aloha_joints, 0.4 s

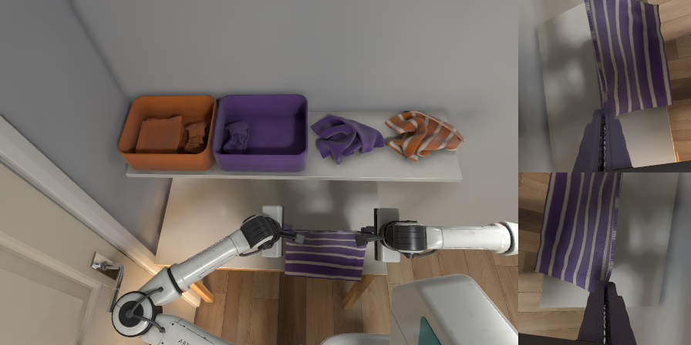R joints 93 22 -81 115 -107 90 1, 443 0 948, 39 15 -91, 92 0 39, 3. L joints 115 71 -106 128 -90 67 -35, 444 226 947, 38 -24 -89, -92 1 -39, 3. Torso joints 298. Base. Camera 61 202 1923, 51 11 -86, 6 -99 -8
[2.004, 1.231, -1.849, 2.227, -1.574, 1.161, -0.611, 0.03, 1.623, 0.380, -1.420, 2.013, -1.864, 1.566, 0.016, 0.02, 0.298, 0.000, 0.000, 0.000]

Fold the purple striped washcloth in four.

[1.940, 1.189, -1.938, 2.182, -1.773, 0.996, -0.570, 0.04, 1.568, 0.389, -1.505, 1.973, -2.051, 1.474, -0.016, 0.04, 0.299, 0.000, 0.000, 0.000]
